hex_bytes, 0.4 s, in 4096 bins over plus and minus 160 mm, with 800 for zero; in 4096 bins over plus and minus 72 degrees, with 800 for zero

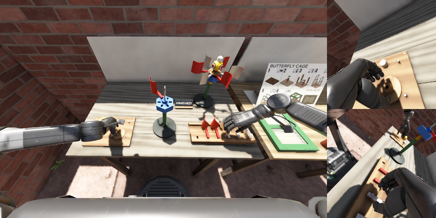R 371 522 284, 0 100 -1, -100 0 0, 35, tips 15 22 124, 21 72 126, 4 72 125, -13 72 122, -28 74 109. L -270 557 309, 8 100 3, 33 0 -94, 46, tips 15 -16 124, 21 -77 125, 4 -77 126, -12 -78 122, -28 -80 109. Base. Head 0 50. Camera 612, 0 77 64, 100 0 0

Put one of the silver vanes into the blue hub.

7FA8038DA800800800A2D8008008008008008008008008008008008008008008008017FC802800800800856800800800800800800800800800800800800800800800800800800800800
